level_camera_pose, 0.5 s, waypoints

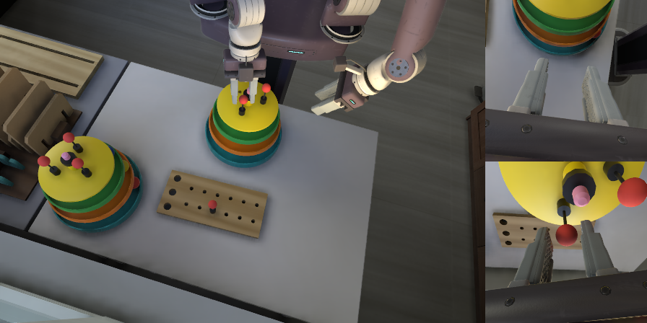R 51 640 489, 5 97 -24, 100 -3 8, 34. L 251 642 486, -51 84 16, 30 0 95, 40. Base. Camera 887, 7 90 43, 100 -8 0
R513660372505597476600497508034 L563660371449584516530500595040 B500500500

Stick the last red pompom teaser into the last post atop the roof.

R510653364502597476600500506038 L563660372
